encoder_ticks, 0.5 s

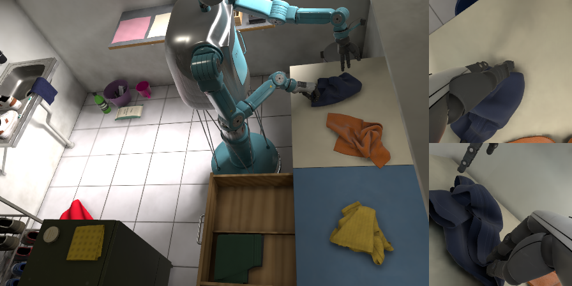R joints 7 3 -44 96 -43 -62 61, 444 -45 855, 34 -3 -94, 93 -11 34, 0, tips 14 39 124, 22 49 125, 3 49 125. L joints 59 4 -37 48 52 -80 122, 609 27 971, 17 -87 -46, 5 -46 89, 49, tips 69 -88 87, 34 -146 93, 6 -157 97. Torso joints 405. Base. Camera 355 -1155 2121, -24 56 -79, 97 9 -24
2124,2086,1543,3139,1561,1343,2747,0,14,39,124,22,49,125,3,49,125,2718,2092,1630,2595,2639,1141,3440,49,69,-88,87,34,-146,93,6,-157,97,405,0,0,2048

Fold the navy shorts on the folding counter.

2156,2136,1526,3209,1651,1305,2743,0,21,79,100,17,20,108,6,35,116,2692,2150,1639,2711,2645,1124,3426,49,68,-88,86,34,-147,93,6,-157,98,405,0,0,2048
